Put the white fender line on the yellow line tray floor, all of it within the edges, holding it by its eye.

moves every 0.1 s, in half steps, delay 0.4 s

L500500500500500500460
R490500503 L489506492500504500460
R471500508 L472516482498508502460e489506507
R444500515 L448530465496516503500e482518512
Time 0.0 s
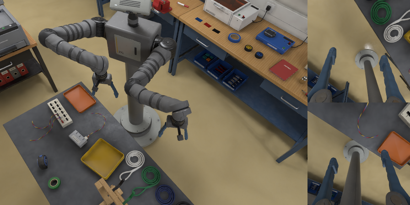C555 R444770448500600500400500509124e371702489 L543766380500600500400500509124e488733434

R420498522 L426542452492524503460e482536514
R410498524 L411552440490530503460e486554514
R408498524 L402556434489532505460
R422498522 L400558432489532507460
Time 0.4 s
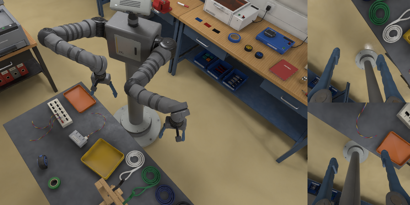C555 R442770449500600500400500509124e370702490 L540767378499600500401500511092e487734434

R441498516 L400560432487534506460
R462500509 L400560434487534506477
L398560434487534506500
L398558432487532506500
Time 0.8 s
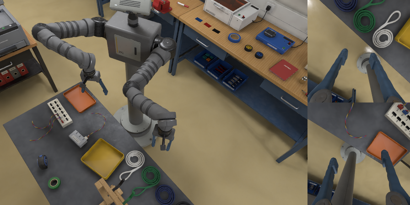C555 R426770452501600500400501509124e359703500 L525776368497600495404499529049e485741436

L398560432487532506500
L404564435487530506500
L408574437489528507500
L417580442491522507500
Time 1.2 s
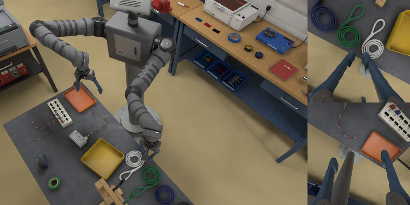C555 R420770454500600500400500509124e354703506 L507786356493599490412499548020e487751437

L428584450491514505500
L445578462494508503500
R500500502 L461566473
L478542483
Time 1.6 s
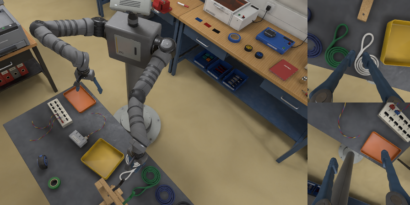C555 R420770454500600500400500509124e354703506 L491799345488598487422499563020e493755435

L489520490
L497504494496500501500
hold
hold
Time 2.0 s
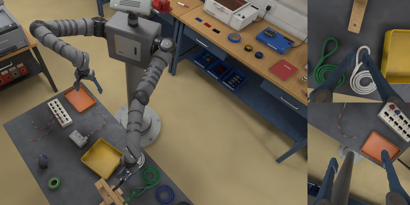C555 R420770454500600500400500509124e354703506 L481812339486598486426499567020e498753431

hold
hold
L502502500
L502506500
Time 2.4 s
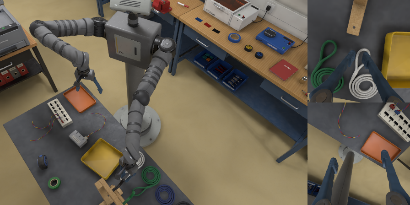C555 R420770454500600500400500509124e354703506 L480813338486598484426500567020e498753431

L502510500
L500512500
L502514500500498502500
L502514500
L502514500
L500512500
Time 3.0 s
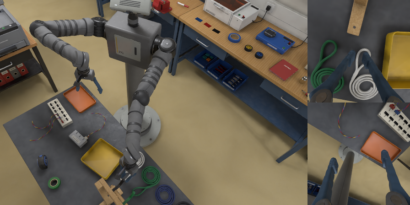C555 R420770454500600500400500509124e354703506 L481814338486598484426500567020e498754431

L500512498
L500512498
L500512500
L500512500
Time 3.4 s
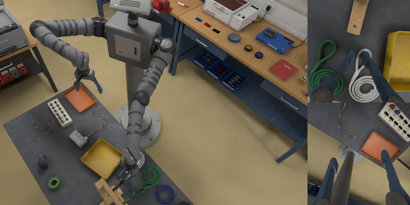C555 R420770454500600500400500509124e354703506 L481816338485597484425500566020e498755432

L500512500
L500512500
L500500500
hold
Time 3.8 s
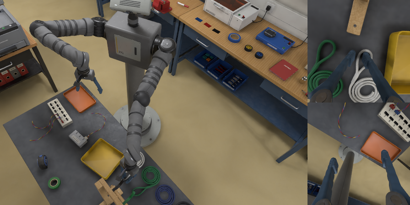C555 R420770454500600500400500509124e354703506 L481819338485598484425500566020e499756431

hold
hold
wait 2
L500502500500500500480
hold
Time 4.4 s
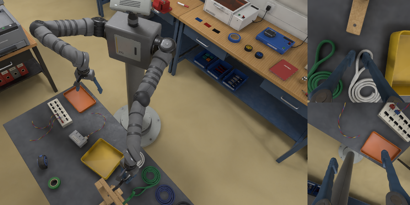C555 R420770454500600500400500509124e354703506 L481819338485597483425500566020e499756431

hold
hold
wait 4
L501482504
L503462508
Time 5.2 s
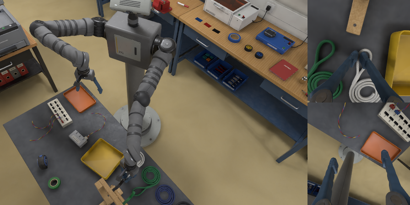C555 R420770454500600500400500509124e354703506 L481820338485597484425500566005e499756431

L504434515498500502500
L507416519496500503500
L508396527491498507500
L512384534487498510500
L515378540482496516500e452518538
L518376545477496521500e474536531
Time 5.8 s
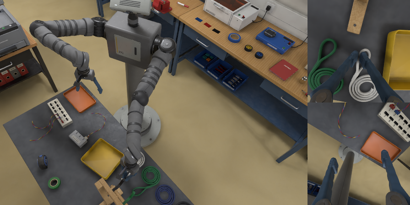C555 R420770454500600500400500509124e354703506 L481814339485597483425500566005e496757433

L518376547474496525500e499552522
L514374548472498527500e508548515
L512372546470498526500e503526510
L512370542470498526500
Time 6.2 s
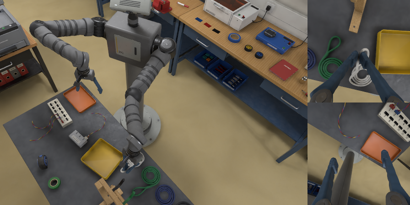C555 R420770454500600500400500509124e354703506 L483795344479594474424501565005e486759440

L511370536472498525500
L510366528475498521500
L507366521477496519500
L504364517477496519500
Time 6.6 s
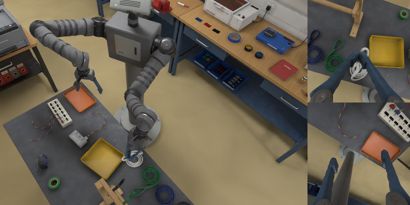C555 R420770454500600500400500509124e354703506 L486773352467584457422501563005e485767444

L502364514477496519500e494446483
L504362513478496517500
L504362513478496517500
L504362513476498517500
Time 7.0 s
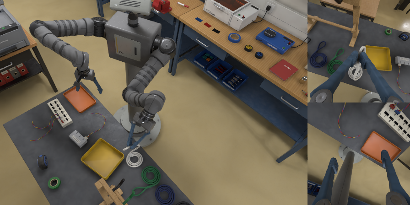C555 R420770454500600500400500509124e354703506 L488749358457571444421501561005e482762444

L502364514476498517500
L504364515476496517500
L504364515478496517500
L504362515478496517500e503434490
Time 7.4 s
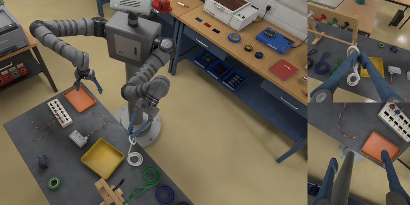C555 R420770454500600500400500509124e354703506 L489725360452558434419500559005e481751441

L504362513478496515500e510434489
L505362511480496515500e522440483
L505364511482498514500e522434485
L507364509482498512500e515424494
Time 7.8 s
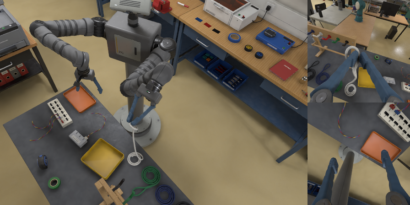C555 R420770454500600500400500509124e354703506 L489701363448542426418500557005e481740439

L505364509482498512500e507412505
L505364509483496510500e504410513
L505364509485496510500e515418508
L505362509482496512500e524424505
